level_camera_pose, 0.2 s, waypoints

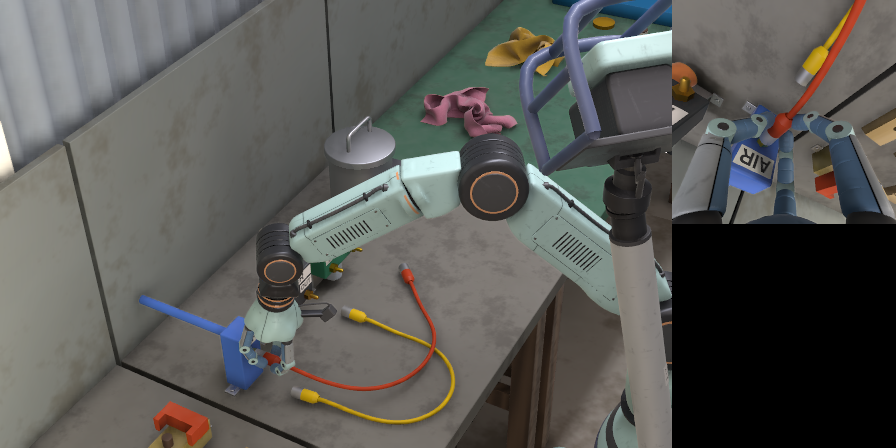R -173 1271 1333, -14 98 10, -39 4 -92, 16, tips 0 -20 145, 13 9 145, -9 8 144. Base. Camera 1347, -3 60 80, 100 5 0
R457818583486598510461504408016t500500500i500500500m500500500 B500500500

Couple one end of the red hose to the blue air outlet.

R454818585485598510461504408021t500530482i467480473m529480473
